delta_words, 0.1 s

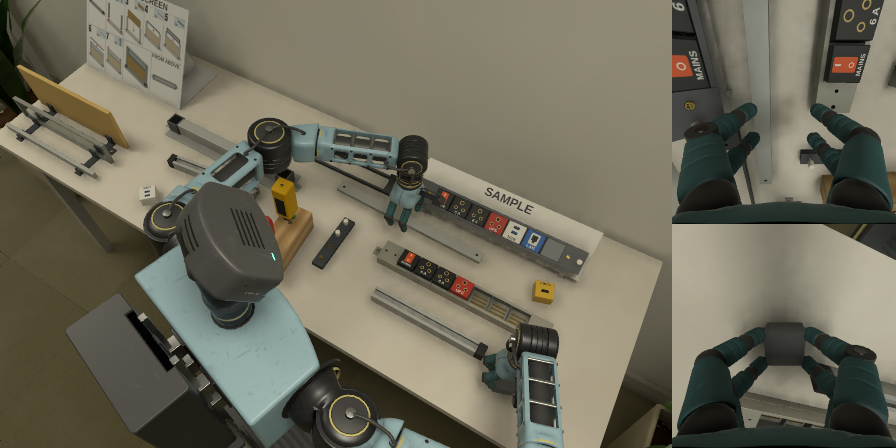R 333 1148 334, 0 100 0, -98 0 22, 37, tips 19 -25 130, 19 28 131, -19 27 131, -19 -26 130. L 137 1090 730, 0 100 -1, -53 -1 -85, 55, tips 19 35 131, 19 -36 131, -19 -36 131, -19 35 131. Base. Camera 1902, -3 84 54, 100 3 0

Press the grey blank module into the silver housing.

R right 1 up 28 away 1 close 15t500534483i500450467m500450467r500549468 L right 0t500500500m500500500r500500500 B500500500
